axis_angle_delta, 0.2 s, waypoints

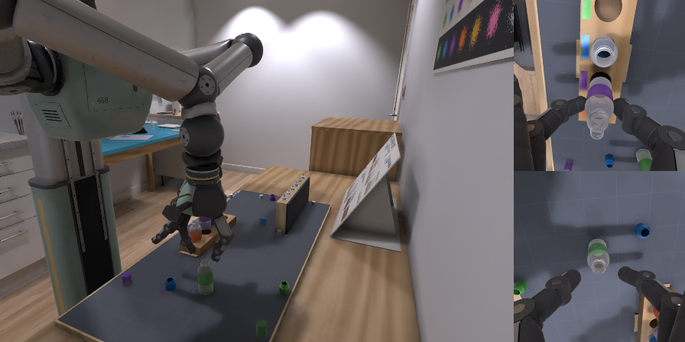R 526 -198 117, -4 1 -100, -100 1 4, 38, tips 0 -29 145, 23 99 133, 0 27 146, -23 99 133. L 417 -18 111, -3 -1 -100, 100 0 -3, 24, tips 0 22 144, 23 -86 142, 0 -20 146, -23 -86 142. Base. Camera 815 -634 440, -36 89 -29, 92 38 2

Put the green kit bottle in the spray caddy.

right position: -0.1 0.1 -0.9; gripper: 3.9; index: 0.0 0.5 -0.5; middle: 0.0 0.0 0.0; ring: 0.0 0.5 -0.5
left position: 0.0 0.1 -0.7; rotation: -1.00 0.06 0.00 0.7; gripper: 0.9; thumb: 0.0 -0.9 -0.3; index: 0.0 -0.3 -0.2; middle: 0.0 1.5 -0.5; ring: 0.0 -0.3 -0.2
base: 0.0 0.0 0.0
